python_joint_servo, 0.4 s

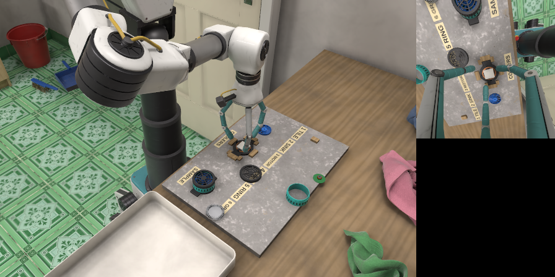R joints 76 20 -114 124 62 -75 -33, 353 42 67, 1 0 -100, -80 60 -1, 59, tips 0 -36 200, 31 18 200, -31 18 200. Torso joints 478. Base. Camera 853 -524 782, -55 48 -69, 66 75 -1
arm.servo_j([1.332, 0.352, -1.992, 2.165, 1.076, -1.307, -0.570])
arm.gripper.move(0.059)
arm.move_thumb(0.000, -0.036, 0.200)
arm.move_index(0.031, 0.018, 0.200)
arm.move_middle(-0.031, 0.018, 0.200)
torso.move(0.478)
base.move(0.000, 0.000, 0.000)

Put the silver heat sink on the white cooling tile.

arm.servo_j([1.420, 0.587, -2.006, 2.200, 1.135, -1.245, -0.785])
arm.gripper.move(0.060)
arm.move_middle(-0.031, 0.019, 0.200)
